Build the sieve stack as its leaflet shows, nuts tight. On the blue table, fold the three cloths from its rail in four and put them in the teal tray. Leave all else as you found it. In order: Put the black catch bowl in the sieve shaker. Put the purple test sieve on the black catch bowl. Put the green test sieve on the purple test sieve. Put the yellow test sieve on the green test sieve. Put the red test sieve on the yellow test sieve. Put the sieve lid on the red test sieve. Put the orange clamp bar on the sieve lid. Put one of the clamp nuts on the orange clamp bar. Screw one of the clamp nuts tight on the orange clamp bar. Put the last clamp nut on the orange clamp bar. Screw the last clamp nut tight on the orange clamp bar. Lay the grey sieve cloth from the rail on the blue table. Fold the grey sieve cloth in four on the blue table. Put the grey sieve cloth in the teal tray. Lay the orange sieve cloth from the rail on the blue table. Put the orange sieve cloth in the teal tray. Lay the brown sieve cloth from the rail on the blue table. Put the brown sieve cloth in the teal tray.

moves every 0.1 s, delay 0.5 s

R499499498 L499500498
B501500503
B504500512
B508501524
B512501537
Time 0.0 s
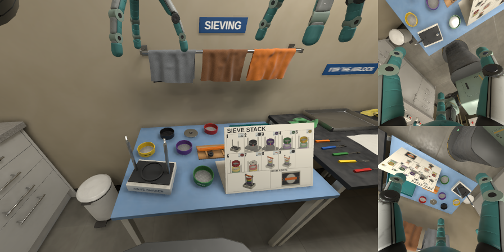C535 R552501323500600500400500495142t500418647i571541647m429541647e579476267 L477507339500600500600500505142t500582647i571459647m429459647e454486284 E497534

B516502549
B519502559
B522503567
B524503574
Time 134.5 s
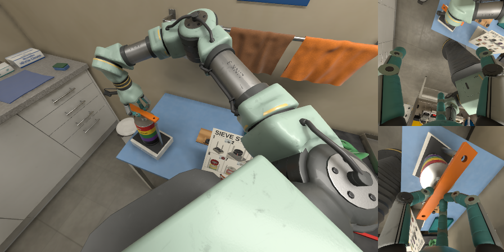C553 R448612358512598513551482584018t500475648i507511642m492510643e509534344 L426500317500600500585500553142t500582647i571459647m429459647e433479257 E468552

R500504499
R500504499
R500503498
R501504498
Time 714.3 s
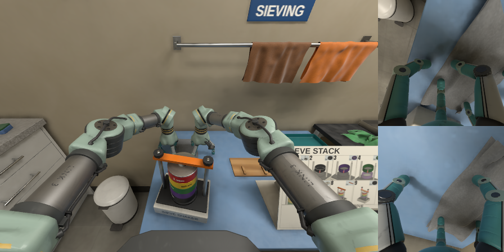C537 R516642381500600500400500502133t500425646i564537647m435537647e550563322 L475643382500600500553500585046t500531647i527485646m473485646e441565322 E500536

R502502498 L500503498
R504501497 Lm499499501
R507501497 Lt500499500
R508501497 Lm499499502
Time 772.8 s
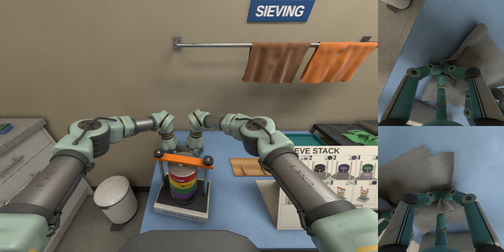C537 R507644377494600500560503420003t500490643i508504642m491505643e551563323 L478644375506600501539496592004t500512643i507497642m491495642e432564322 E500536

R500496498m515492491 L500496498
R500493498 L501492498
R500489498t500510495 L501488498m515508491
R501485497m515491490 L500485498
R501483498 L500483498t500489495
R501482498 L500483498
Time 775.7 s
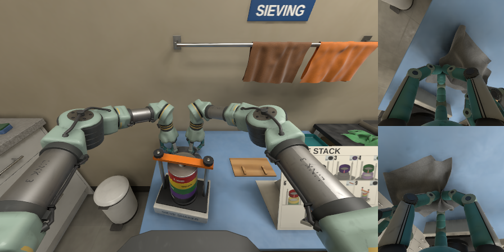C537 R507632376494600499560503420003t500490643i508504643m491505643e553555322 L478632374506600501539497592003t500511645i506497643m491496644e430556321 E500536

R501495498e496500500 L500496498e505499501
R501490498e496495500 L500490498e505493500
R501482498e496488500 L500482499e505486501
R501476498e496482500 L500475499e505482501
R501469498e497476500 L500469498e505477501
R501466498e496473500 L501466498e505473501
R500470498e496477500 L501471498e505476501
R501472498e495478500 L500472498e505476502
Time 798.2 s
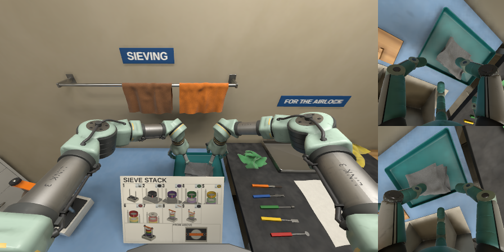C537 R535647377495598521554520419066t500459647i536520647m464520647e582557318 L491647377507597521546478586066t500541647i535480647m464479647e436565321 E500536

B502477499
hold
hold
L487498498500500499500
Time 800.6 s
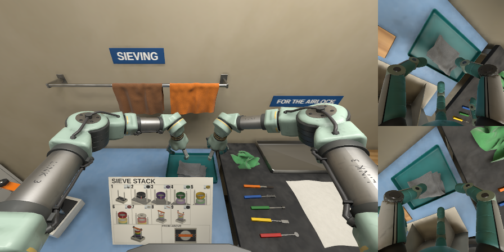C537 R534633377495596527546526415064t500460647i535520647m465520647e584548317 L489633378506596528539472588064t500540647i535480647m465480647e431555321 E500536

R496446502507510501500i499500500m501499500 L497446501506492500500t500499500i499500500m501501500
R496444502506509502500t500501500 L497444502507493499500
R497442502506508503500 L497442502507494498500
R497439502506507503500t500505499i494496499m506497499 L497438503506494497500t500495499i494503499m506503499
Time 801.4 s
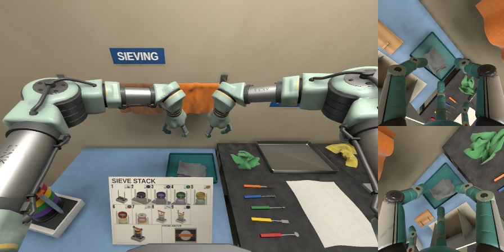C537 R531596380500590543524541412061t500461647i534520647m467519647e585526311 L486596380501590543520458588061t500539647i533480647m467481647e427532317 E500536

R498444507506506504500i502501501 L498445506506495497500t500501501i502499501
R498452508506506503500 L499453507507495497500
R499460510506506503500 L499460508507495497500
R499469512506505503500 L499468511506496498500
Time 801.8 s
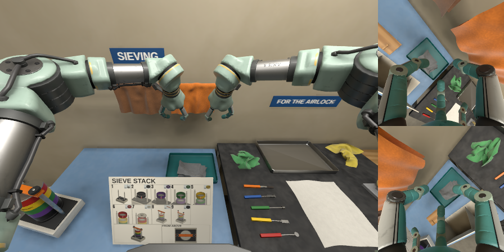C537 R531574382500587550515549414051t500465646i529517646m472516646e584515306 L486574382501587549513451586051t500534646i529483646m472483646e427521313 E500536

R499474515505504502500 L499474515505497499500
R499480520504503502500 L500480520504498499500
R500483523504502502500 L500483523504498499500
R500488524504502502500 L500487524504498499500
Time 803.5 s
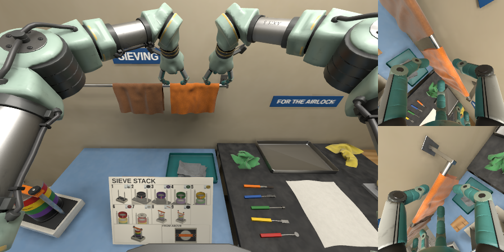C537 R530547400501578563500563422055t500464647i531518647m469517646e573510307 L485547400500578563500437578055t500535647i531482647m469483646e438514311 E500536

L501498498
hold
L501499498
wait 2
R499502500 L499501500
R499505502t500499500i501501500m498501501 L499504502
R499510505 L499508505
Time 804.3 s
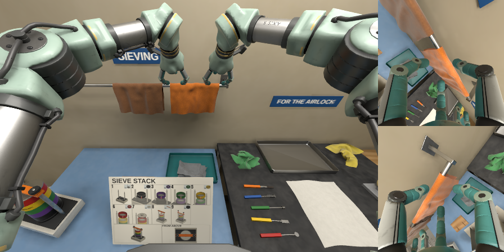C537 R530547400501578563500563422055t500464647i531518647m469517646e573510307 L486547400500578563500437578055t500535647i531482647m469483646e439514311 E500536

R500512508t500497499i503502500m497502500 L499511508
R500516510 L499513511
R500518511500499500500t500497500i503501500m498502500 L500514512501500500500
R499518511i502501500m498501500 L499514511
R499516510t500498500 L499513510i499500500m501500501
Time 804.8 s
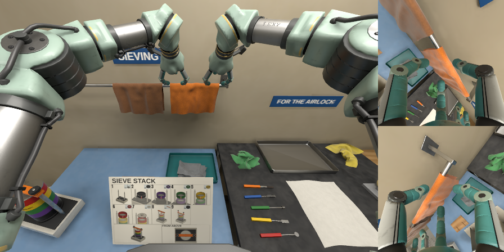C537 R530548401501578563500563422056t500464647i531518647m469518647e573511308 L486548401500578563500437578055t500535647i531482647m469483646e439515312 E500536

R499513508 L499511508
R500511507i501501500m499501500 L499509507t500498500i498501500m502501500
R500510506 L500508505t500495499i495503499m504502499
R500509505 L500508504t500498499i499501499m502501499
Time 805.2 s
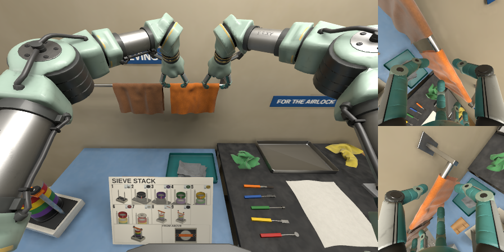C537 R530554405500578563500563422062t500461647i534520647m466520647e571515310 L486553405500578563500437578055t500535647i531482647m469483646e441519314 E500536

R500508504 L500506503i499500500m501501500
R500506502 L499504502t500498500i498501500m503502500
R500506500 Lt500497500i496502500
R499505497 Lt500498500i498501500m502501500
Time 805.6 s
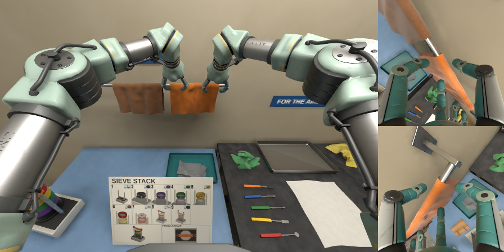C537 R530559408500578563500563422065t500459646i535520647m465520647e569519312 L485557409500577563500437577052t500534647i529483647m470483647e443522315 E500536

R499505496 Lt500496500i497502500m504502500
R500504495 Lt500499500m502501500
R500503495 Lt500495499i493504498m507504498
R500502495 Lt500494500i495503500m505503500
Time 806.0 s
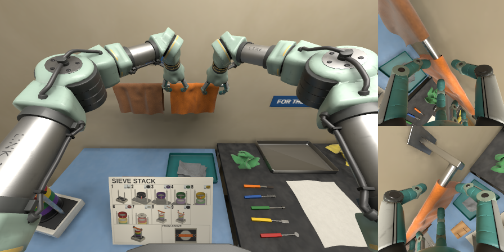C537 R530562411500578563500563422066t500459646i535521647m465521647e569521313 L485560411500577563500437577046t500531646i527484646m473485646e444524316 E500536

R500500495 Lt500499500i500501500m500500501
R500499495 Lt500497499i496502499m504502499
Lt500494498i492504497m508504497
R500499496
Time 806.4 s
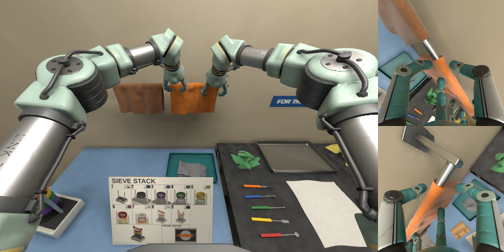C537 R530564410500578563500563422066t500459646i535521647m465521647e570522314 L485560411500577563500437577039t500528646i523486646m477486646e444524316 E500536

R500499496
R500498496 Lt500494498m502502499
Li498502499
hold
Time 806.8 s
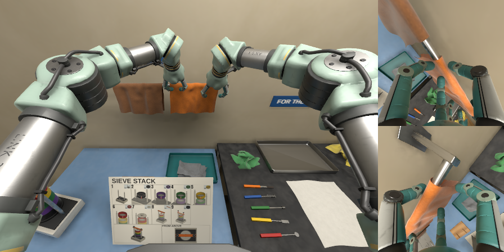C537 R530565409500578563500563422066t500459646i535521647m465521647e571521313 L485560411500577563500437577029t500524646i519489645m481489646e444524316 E500536

hold
Li499502500m501502500
hold
hold
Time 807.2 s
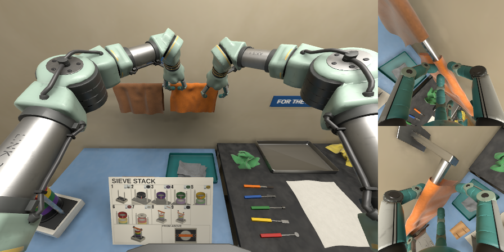C537 R530565408500578563500563422066t500459646i535521647m465521647e571521313 L485560411500577563500437577020t500523646i513491643m487492644e444524316 E500536

Lt500493498i499502499m502502499
hold
hold
Li499502499
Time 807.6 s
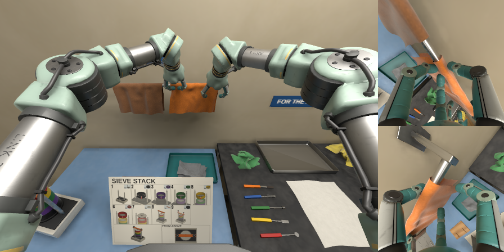C537 R530565408500578563500563422066t500459646i535521647m465521647e571521313 L485560411500577563500437577020t500523646i512492644m487492644e444524316 E500536

hold
R500499497 Li499502500
Rt500501501
hold
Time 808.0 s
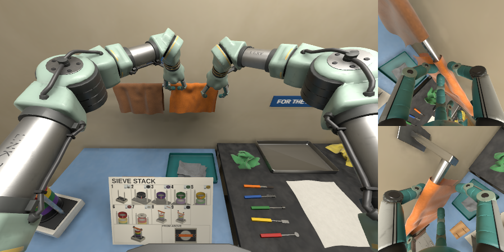C537 R530565408500578563500563422066t500459646i535521647m465521647e571521313 L485560411500577563500437577019t500523646i512492643m488492644e444524316 E500536

Rt500502500 Lt500492498
Li499502499
hold
Li498503499m502502499
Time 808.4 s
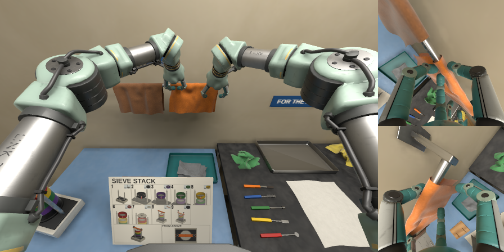C537 R530565408500578563500563422066t500458647i535521647m465521647e571521313 L485560411500577563500437577018t500523646i512492644m488492643e444524316 E500536

Lt500492497
Rt500503499
hold
hold
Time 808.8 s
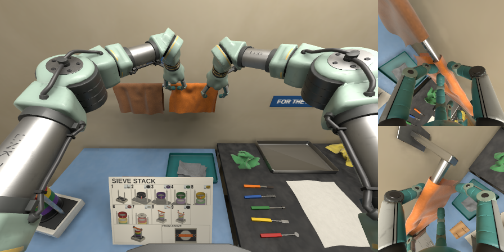C537 R530565408500578563500563422067t500458647i535521647m465521647e571521313 L485559411500577563500437577018t500523647i511492644m489492643e444524316 E500536

hold
hold
hold
hold
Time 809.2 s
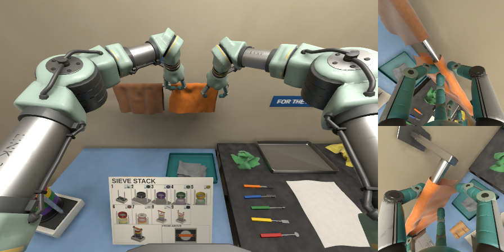C537 R530565408500578563500563422066t500458647i535521647m465521647e571521313 L485559411500577563500437577017t500523647i511492644m489492643e444524316 E500536

Rt500503499
hold
Rt500504499
hold
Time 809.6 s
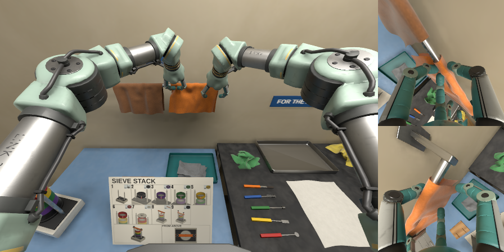C537 R530565408500578563500563422066t500458647i535521647m465521647e571521313 L485559411500577563500437577017t500523647i511492644m490492643e444524316 E500536

Rt500504500
hold
hold
hold
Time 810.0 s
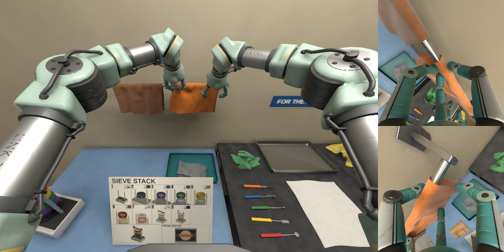C537 R530565408500578563500563422066t500458646i535521647m465521647e571521313 L485559411500577563500437577017t500523647i510492644m490492643e444524316 E500536

R500499497
hold
hold
hold
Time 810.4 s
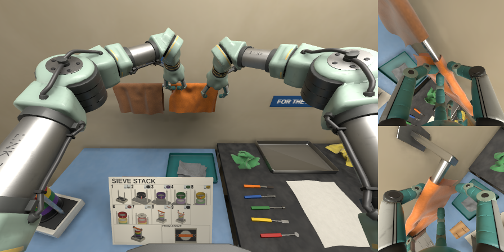C537 R530565408500578563500563422066t500459647i535521647m465521647e571521313 L485559411500577563500437577017t500523647i510492644m490492643e444524316 E500536

hold
hold
Rt500505499
hold
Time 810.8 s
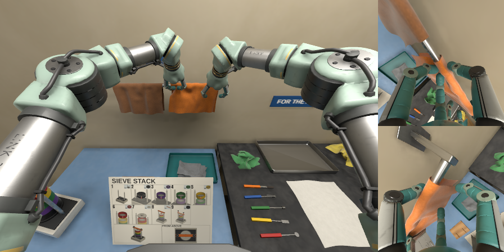C537 R530565408500578563500563422066t500458647i535521647m465521647e571521313 L485559411500577563500437577017t500523647i510492644m490492643e444524316 E500536

hold
hold
hold
hold
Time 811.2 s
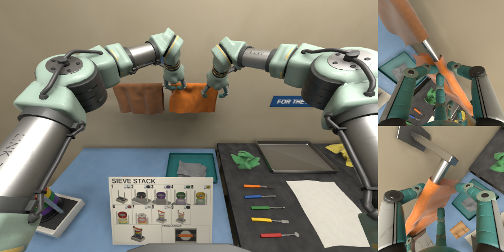C537 R530565408500578563500563422066t500458647i535521647m465521647e571521313 L485559411500577563500437577017t500523647i510492644m490492643e444524316 E500536

hold
hold
hold
hold
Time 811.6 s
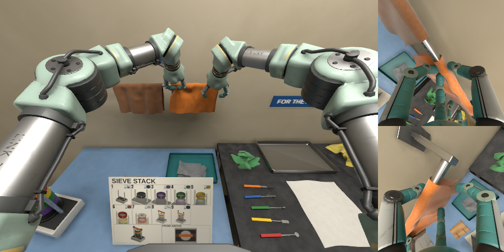C537 R530565408500578563500563422066t500459647i535521647m465521647e571521313 L485559411500577563500437577017t500523647i510492644m490492643e444524316 E500536

hold
hold
hold
hold
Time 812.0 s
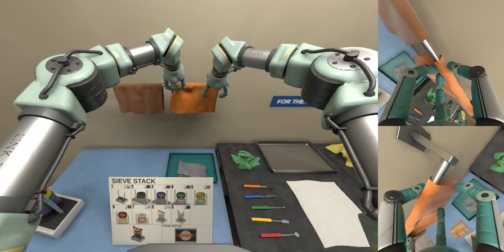C537 R530565408500578563500563422066t500459647i535521647m465521647e571521313 L485559411500577563500437577017t500523647i510492644m490492643e444524316 E500536

hold
hold
hold
hold
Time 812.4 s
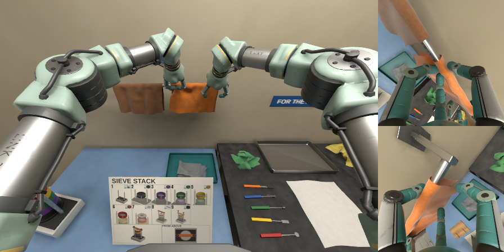C537 R530565408500578563500563422066t500459647i535521647m465521647e571521313 L485559411500577563500437577017t500523647i510492644m490492643e444524316 E500536

hold
hold
hold
hold
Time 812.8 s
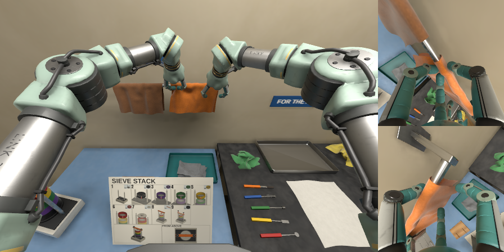C537 R530565408500578563500563422066t500459647i535521647m465521647e571521313 L485559411500577563500437577017t500523647i510492644m490492643e444524316 E500536

hold
hold
hold
hold
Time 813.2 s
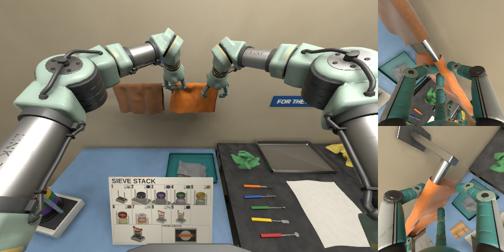C537 R530565408500578563500563422066t500459647i535521647m465521647e571521313 L485559411500577563500437577017t500523647i510492644m490492643e444524316 E500536

hold
hold
hold
hold
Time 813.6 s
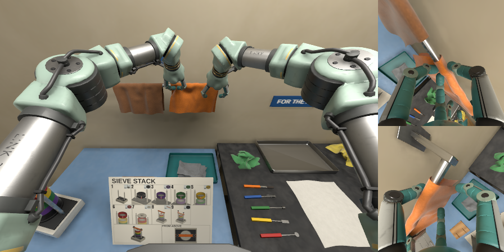C537 R530565408500578563500563422066t500459647i535521647m465521647e571521313 L485559411500577563500437577017t500523647i510492644m490492643e444524316 E500536

Rt500505499
hold
hold
hold
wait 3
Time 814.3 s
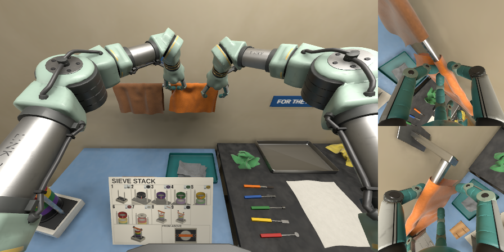C537 R530565408500578563500563422066t500459647i535521647m465521647e571521313 L485559411500577563500437577017t500523647i510492644m490492643e444524316 E500536

R500499496
R500500494
hold
R500499494t500506498
R500498495t500508498
R500497495
R500496495t500509498
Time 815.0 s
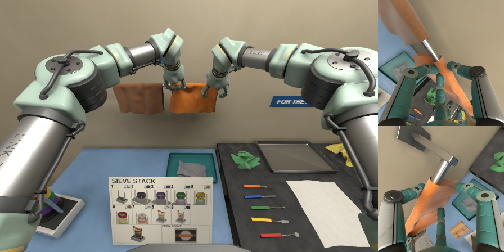C537 R530565408500578563500563422066t500459647i535521647m465521647e572521313 L485559411500577563500437577016t500523647i510492643m490492643e444524316 E500536

R499495495t500510498
R499495495
R499496495
R500496495t500510499
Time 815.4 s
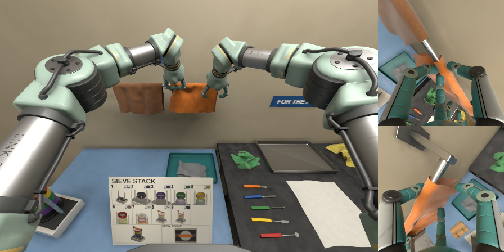C537 R530565408500578563500563422068t500456647i535521647m465521647e572521312 L485559411500577563500437577016t500523647i510492643m490492643e444524316 E500536

R500496495t500510499
R500496495t500511499
R500496495
R500496494t500510498
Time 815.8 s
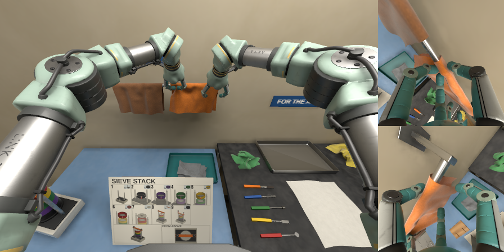C537 R530564407500578563500563422067t500457646i535521647m465521647e572520312 L485559411500577563500437577016t500523647i510492643m490492643e444524316 E500536

R500496494
hold
Rt500510497
hold
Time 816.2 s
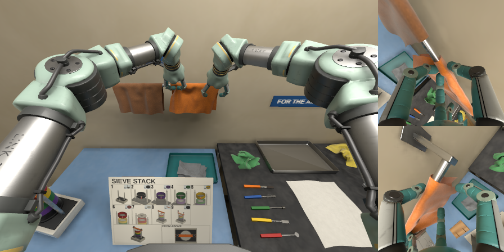C537 R530563407500578563500563422066t500458647i535521647m465521647e572519312 L485559411500577563500437577016t500523647i510492643m490492643e444524316 E500536

hold
hold
hold
hold
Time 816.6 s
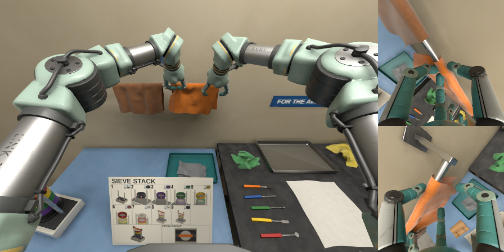C537 R530562407500578563500563422066t500459647i535521647m465521647e572519312 L485559411500577563500437577016t500523647i510492643m490492643e444524316 E500536

Rt500509498
hold
hold
hold
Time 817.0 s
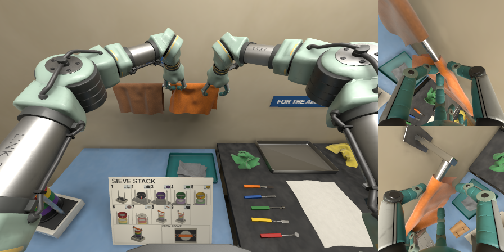C537 R530562407500578563500563422066t500459646i535521647m465521647e572519312 L485559411500577563500437577016t500523647i510492643m490492643e444524316 E500536

hold
hold
hold
Rt500509499
